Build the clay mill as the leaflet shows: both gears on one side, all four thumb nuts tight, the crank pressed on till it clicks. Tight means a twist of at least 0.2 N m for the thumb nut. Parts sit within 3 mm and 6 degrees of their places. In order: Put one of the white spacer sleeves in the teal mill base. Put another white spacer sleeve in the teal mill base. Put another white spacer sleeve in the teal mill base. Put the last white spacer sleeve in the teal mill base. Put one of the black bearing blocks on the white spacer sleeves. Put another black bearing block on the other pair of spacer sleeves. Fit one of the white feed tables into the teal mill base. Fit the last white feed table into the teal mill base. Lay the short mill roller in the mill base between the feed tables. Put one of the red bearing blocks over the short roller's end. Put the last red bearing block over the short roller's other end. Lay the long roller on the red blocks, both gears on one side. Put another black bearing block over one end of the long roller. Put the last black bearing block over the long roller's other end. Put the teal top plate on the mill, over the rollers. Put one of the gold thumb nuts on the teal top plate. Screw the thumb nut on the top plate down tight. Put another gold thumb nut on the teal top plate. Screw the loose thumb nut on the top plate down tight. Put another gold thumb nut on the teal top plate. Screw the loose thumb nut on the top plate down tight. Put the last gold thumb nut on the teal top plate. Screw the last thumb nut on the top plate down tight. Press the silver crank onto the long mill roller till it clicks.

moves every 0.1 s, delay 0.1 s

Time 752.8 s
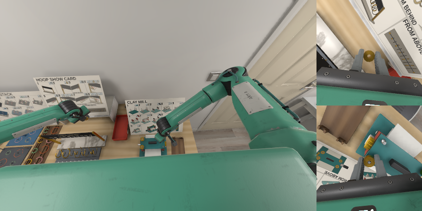C554 R504685309499600500432500427024e577578337 L366668341476594525566497575026e338576255

R501499499500504500500
R501499499500524500500
R501499499500546500500
R501499499500556500500
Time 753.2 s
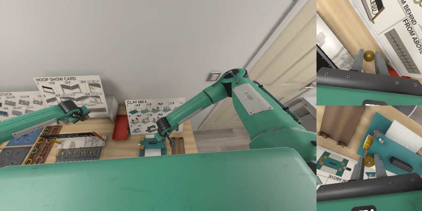C554 R504684309500600500407500463024e581583335 L366668341476594525566497575026e338576254

R501499499500558500500
R501499499500558500500
R501499499500558500500
R501499499500558500500e513524485
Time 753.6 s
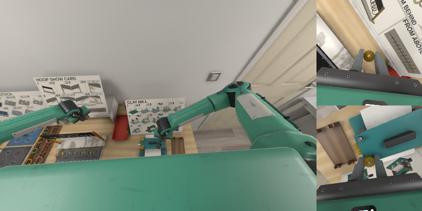C554 R503685309500600500407500536024e588595329 L366668341476594525566497575026e338576254

R501499499500559500500
R501499499500559500500
R502499498500558500500
R502499498500558500500
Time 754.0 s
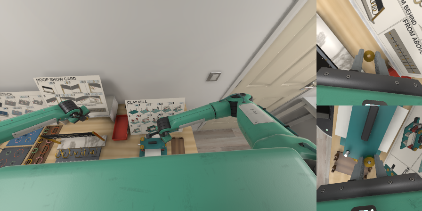C554 R503685309500600500466500594024e593606321 L366668341476594525566497575026e338576255

R502499498500558500500
R502499498500558500500e506522482
R501499498500558500500
R501499498500558500500
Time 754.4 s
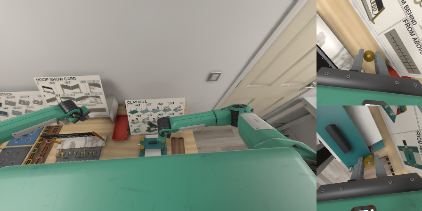C554 R504685310500600500549500587024e596616313 L366668341476594525566497575026e338576254

R501499497500558500500
R501498497500558500500
R501498497500558500500
R501498497500558500500
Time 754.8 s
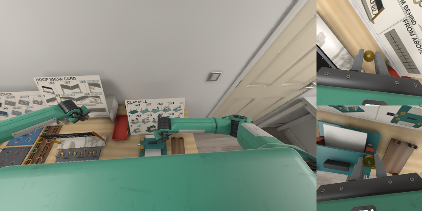C554 R504685310500600500600500509024e597626302 L366668341476594525566497575026e338576254

R500498497500558500500
R500498497500558500500
R500498497500554500500
R500498497500534501500
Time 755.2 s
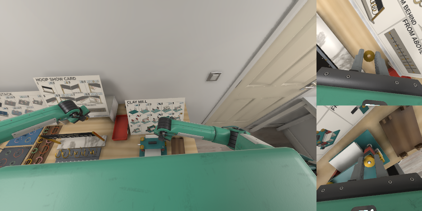C554 R504685310500600500580500441024e595636290 L366668341476594525566497575026e338576254

R500498497500513501500
hold
hold
R499498497500499500515
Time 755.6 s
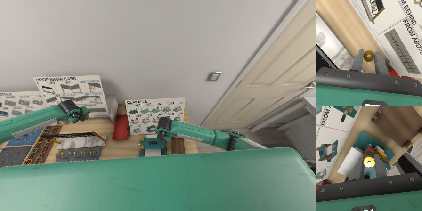C554 R504685310500600500573500431024e594638288 L366668341476594525566497575026e338576255

R499498497500499500512
hold
R500499499500499501500
R500500500500495501500
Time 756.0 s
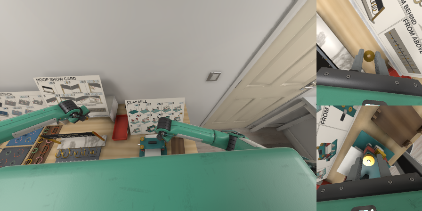C554 R503684310500600500573500432036e594638288 L366668341476594525566497575026e338576255

R501499500500476500500e504488517
R501499499500455500500
R501499499500444500500
R501500499500442500500
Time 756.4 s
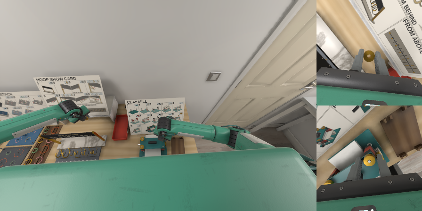C554 R503684310500600500598500480036e596631297 L366668341476594525566497575026e338576255

R501499499500442501500
R502499498500442501500
R502499498500442500500
R501499499500442500500
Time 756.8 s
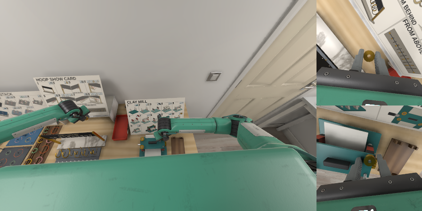C554 R503684309500600500579500561036e596621308 L366668341476594525566497575026e338576255

R501499500500442500500e496473526
R501499499500442500500
R501499499499442500500
R501499499499442500500
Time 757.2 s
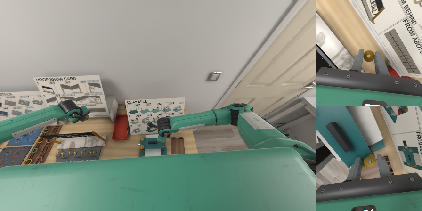C554 R503684309500600500506500600036e594610318 L366668341476594525566497575026e338576255

R501499499500442500500
R501499499500442501500
R501499499500442501500e489472519
R502499499500442500500
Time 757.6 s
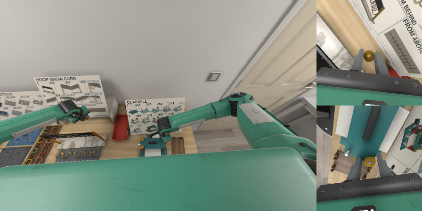C554 R503685309499600500428499570036e591600326 L366668341476594525566497575026e338576255

R501499499500442500500
R501499499500442500500
R501499499500442500500
R502499499500442500500
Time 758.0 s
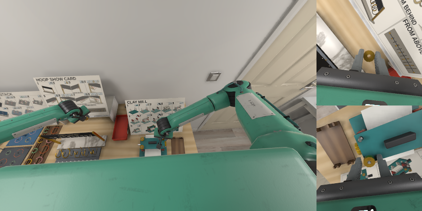C554 R503685309499600500402499481036e584589332 L366668341476594525566497575026e338576255

R502499499500442500500e478469515
R501499500500445500464
R501499500500465499500
R501499499
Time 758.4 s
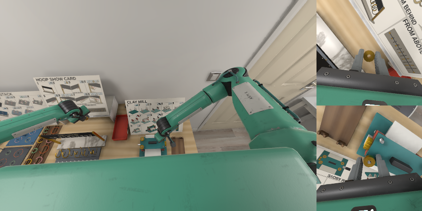C554 R504684309500600500432500427024e577578337 L366668341476594525566497575026e338576255

hold
R501499499500504500500
R501499498500524500500
R501499498500546500500
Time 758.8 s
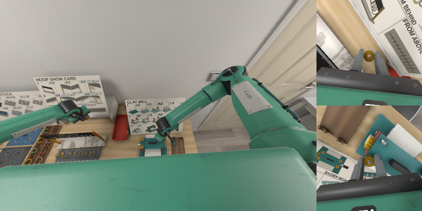C554 R503684309500600500423500437024e578580336 L366668341476594525566497575026e338576254

R501499498500556500500
R501499499500558500500
R501499499500559500500
R501499499500559500500
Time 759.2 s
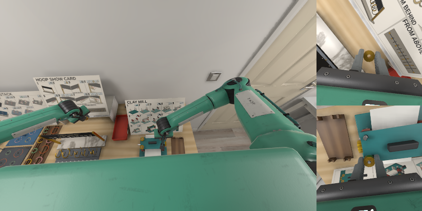C554 R503684309500600500403500526024e586591331 L366668341476594525566497575026e338576254

R501499499500558500500
R501499498500558500500
R501499498500558500500
R501499498500558500500
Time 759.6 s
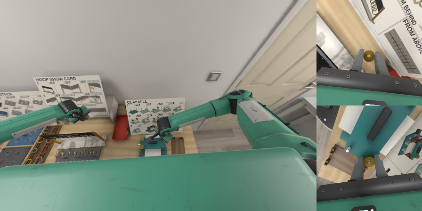C554 R503684309500600500447500585024e592603323 L366668341476594525566497575026e338576254

R501499498500558500500
R501499498500558500500e507522482
R501498498500558500500
R501498498500558500500
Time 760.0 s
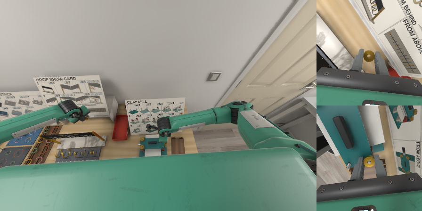C554 R503685309500600500529500596024e595613315 L366668341476594525566497575026e338576254

R501498498500559500500
R501498497500558500500
R501498497500558500500
R501498497500558500500
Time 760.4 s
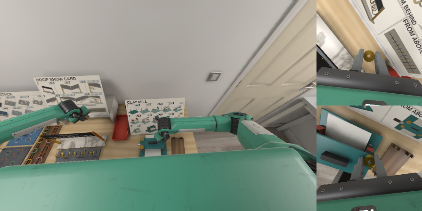C554 R504685309500600500595500530024e597624304 L366668341476594525566497575026e338576254

R500498497500558500500
R500498497500558500500
R500498497500558501500e494522475
R500498497500554501500
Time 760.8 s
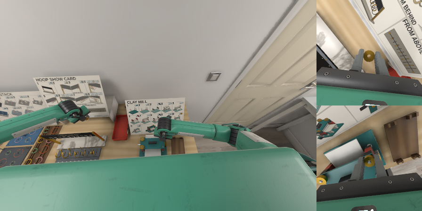C554 R504685310500600500590500457024e595634293 L366668341476594525566497575026e338576254

R500498497499535501500
hold
hold
R500498497500500500500
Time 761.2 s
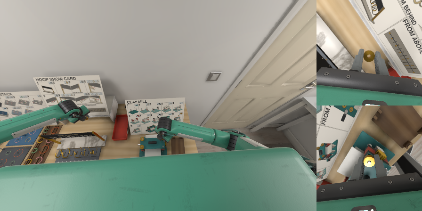C554 R504685310500600500573500432024e594637289 L366668341476594525566497575026e338576254

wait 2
R500498497500500500515
R500498497500500500512
hold
R500499499
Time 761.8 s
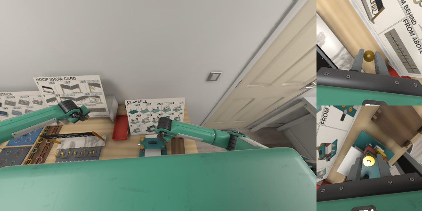C554 R504684309500600500573500432036e594637289 L366668341476594525566497575026e338576255

R500500500500496500500
R500499500500478500500
R501499499500458501500
R502499499500449501500
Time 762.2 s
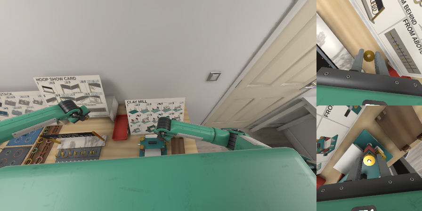C554 R503684310500600500591500457036e595633294 L366668341476594525566497575026e338576255

R502499499500451500464
R501499499500468500500
hold
hold
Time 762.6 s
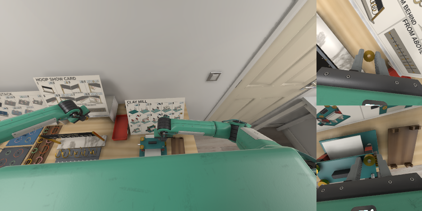C554 R503684309500600500600500504034e596628300 L366668341476594525566497575026e338576255

hold
hold
R500499499500504500500
R500499499500522500500
R500499499500541500500
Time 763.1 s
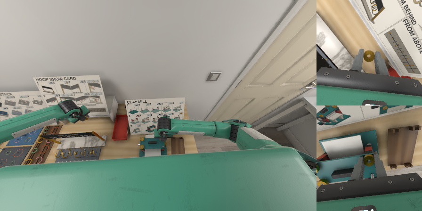C554 R503684309500600500600500499024e596629299 L366668341476594525566497575026e338576255

R500499499500552500500
R500499499500551500500
R501499499500534501500
hold
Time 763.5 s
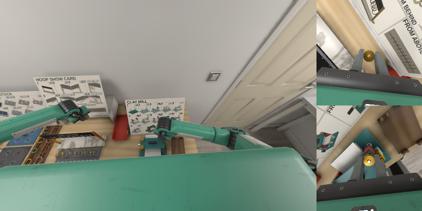C554 R503684309500600499578500438026e594637289 L366668341476594525566497575026e338576255

R501499500500505500500
hold
hold
R501499499501502500514
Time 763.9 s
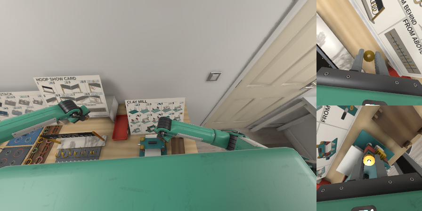C554 R503684310500600499575500433026e594637289 L366668341476594525566497575026e338576255

R501499499501501500511
R501499499500501500500
hold
hold
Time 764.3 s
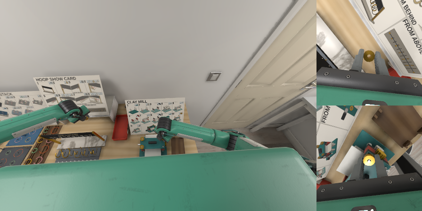C554 R503684309500600500574500433026e594637289 L366668341476594525566497575026e338576255

hold
R502497500 L504498498
R507487503e506490510 L516498494500501500500
R515478507e515479520 L531499489500503501500
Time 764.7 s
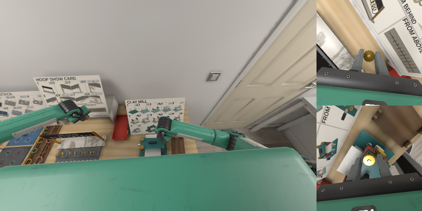C554 R504682310500600500574500433037e595636290 L369668341477594525567496574026e338576255

R530482516e528474516 L545499484499505501500
R544491524e537475505 L556499481499506501500
R551496528 L560498480499506501500
R552499527 L560498479499506501500
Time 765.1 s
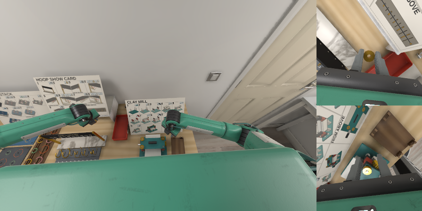C554 R520677319500600500574500433037e609625293 L390668334477594526572498569026e340581260

R552500524 L559499479499506501500
R549499521 L559500479499506501500e517522528
R541499517 L559500479499506500500
R530499513 L559499480500507500500
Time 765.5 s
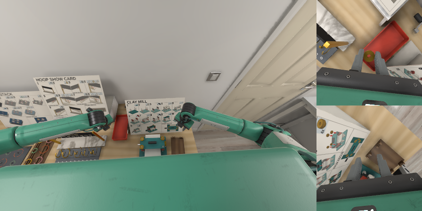C554 R541677330500600500574500433037e623616289 L417668324479594527579500561026e347591270

R517499506 L559499480500507500500
R506499501 L559499479500507500500e533530532
L559499479500506500500e537529533
L559500479500506500500e542530531
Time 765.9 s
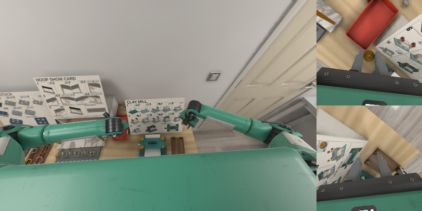C554 R544677331500600500574500433037e626614287 L439668317481594529584500554026e360603283

L559500479500506500500e546531529
L559500479499507499500e550523533
L559501479499507499500e555506545
L559503480500507500500e563491554
